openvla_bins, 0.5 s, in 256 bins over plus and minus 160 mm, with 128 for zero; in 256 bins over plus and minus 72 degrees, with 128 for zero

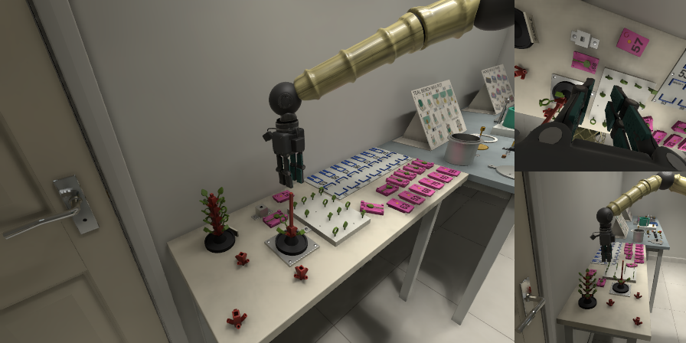R 103 19 733, 12 91 39, 82 -31 48, 30. Camera 506, -7 -89 -46

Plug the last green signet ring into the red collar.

203 114 193 161 116 147 69
